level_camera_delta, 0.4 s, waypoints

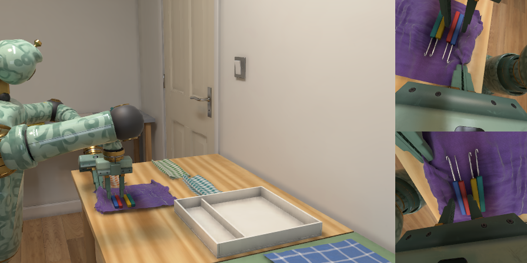R -274 489 1296, -1 100 0, 95 1 32, 30. L -346 497 1382, 24 79 -56, -92 -1 -40, 2. Base. Camera 521, 0 21 98, 100 1 0

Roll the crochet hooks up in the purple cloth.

R498502499500500500500 L500500500500500500502 B500500500
